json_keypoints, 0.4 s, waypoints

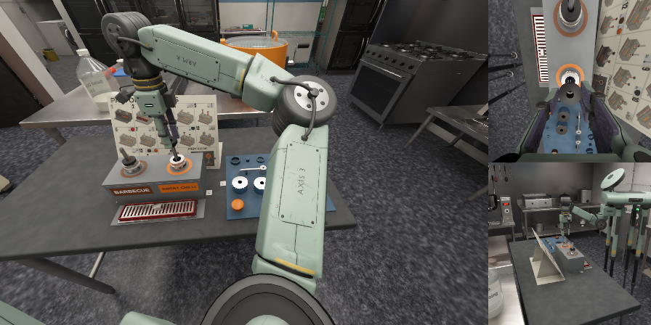R 564 362 1038, 0 0 -100, 92 39 0, 37. Base. Camera 235 25 1334, 69 22 -69, 30 -95 0
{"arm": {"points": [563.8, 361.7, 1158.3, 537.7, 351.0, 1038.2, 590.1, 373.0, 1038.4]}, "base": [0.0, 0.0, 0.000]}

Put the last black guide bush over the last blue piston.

{"arm": {"points": [563.5, 361.8, 1152.9, 541.7, 352.9, 1032.8, 585.5, 371.2, 1032.9]}}
